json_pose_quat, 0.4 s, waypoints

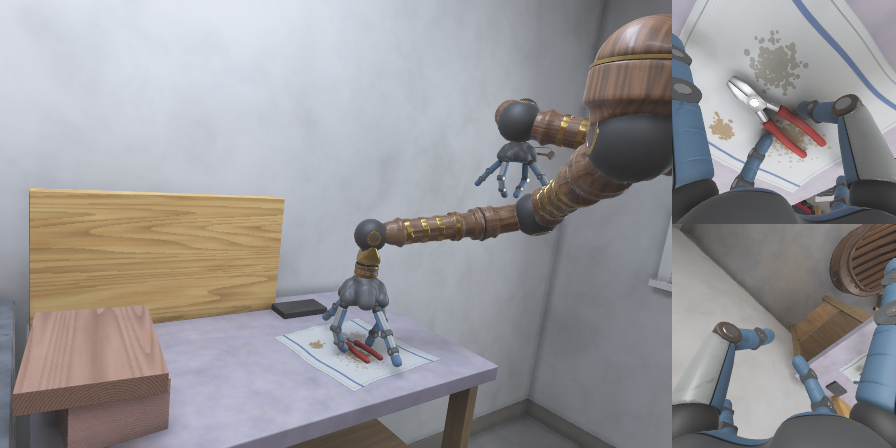R 714 -403 1300, 0 0 -100, 0 100 0, 45, tips 0 -32 179, 146 0 158, 0 32 179, -146 0 158. L 603 301 904, 0 0 -100, 2 -100 0, 60, tips 0 40 179, 145 0 158, 0 -40 179, -146 0 157. Camera -236 1004 1385, 80 -57 -16, -56 -82 11
{"right": {"position": [0.714, -0.403, 1.300], "rotation": [0.001, 0.001, -1.000, 0.000], "gripper": 0.045, "thumb": [0.000, -0.032, 0.179], "index": [0.146, 0.000, 0.158], "middle": [0.000, 0.032, 0.179], "ring": [-0.146, 0.000, 0.158]}, "left": {"position": [0.603, 0.301, 0.904], "rotation": [0.001, -1.000, -0.009, 0.000], "gripper": 0.060, "thumb": [0.000, 0.040, 0.179], "index": [0.145, 0.000, 0.158], "middle": [0.000, -0.040, 0.179], "ring": [-0.146, 0.000, 0.157]}}

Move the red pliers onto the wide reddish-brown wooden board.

{"right": {"rotation": [0.001, 0.000, -1.000, 0.001], "thumb": [0.000, -0.033, 0.178], "middle": [0.000, 0.033, 0.179]}, "left": {"position": [0.604, 0.301, 0.906], "gripper": 0.029, "thumb": [0.000, 0.028, 0.177], "index": [0.147, 0.000, 0.158], "middle": [0.000, -0.026, 0.176], "ring": [-0.145, 0.000, 0.158]}}
